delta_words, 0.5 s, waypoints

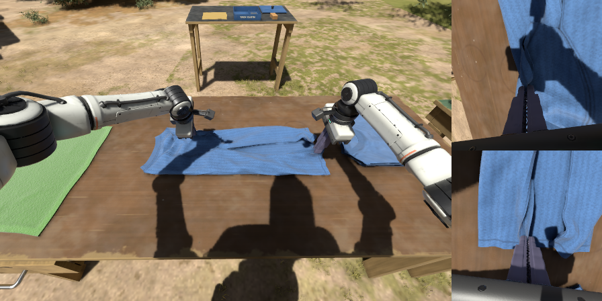R 340 524 468, 0 99 13, -1 -13 99, 2. L -130 512 549, -1 87 49, 2 49 -87, 3. Base. Head 0 49. Camera 1366, 0 75 66, 100 0 0

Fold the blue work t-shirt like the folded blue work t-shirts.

R up 20 near 20 tipnear 2 close 2 L right 2 up 59 near 38 tipnear 4 close 2 B500500500
